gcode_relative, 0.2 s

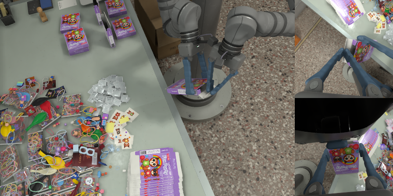R 558 -114 204, 61 16 -78, 68 -61 41, 101. L 592 -71 219, 30 -25 -92, -69 -73 -2, 0. Camera 1079 -239 1013, -51 -6 -86, 2 100 -8

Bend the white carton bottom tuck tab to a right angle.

T1 G91 G1 X0.0 Y0.0 Z0.0 A0.0 B0.0 C0.0 S88.0
T2 G91 G1 X0.1 Y0.5 Z0.7 A0.0 B-0.4 C0.1 S15.0
